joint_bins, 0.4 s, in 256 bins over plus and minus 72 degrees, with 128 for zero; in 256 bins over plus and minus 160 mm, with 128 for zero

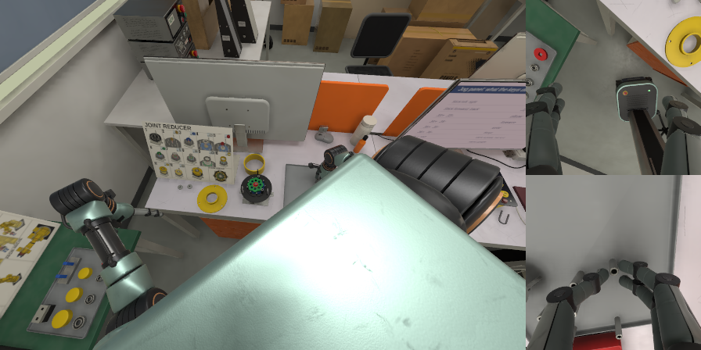R joints -17 42 72 47 -56 35, 293 -542 42, 6 -3 -100, 66 -75 6, 12, tips 0 -14 146, 12 14 146, -12 15 147. L joints 17 -6 93 -6 -110 81, 501 199 243, 0 0 -100, -16 -99 0, 126, tips 0 75 145, 12 -74 147, -12 -74 147. Torso joints 892. Base. Camera 106 -42 886, 39 -30 -87, -60 -80 0

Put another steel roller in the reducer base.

128 128 128 128 128 128 1 128 132 128 128 127 128 128 124 128 128 128 128 128 128 128 255 128 128 128 128 128 128 128 128 128 128 128 128 128
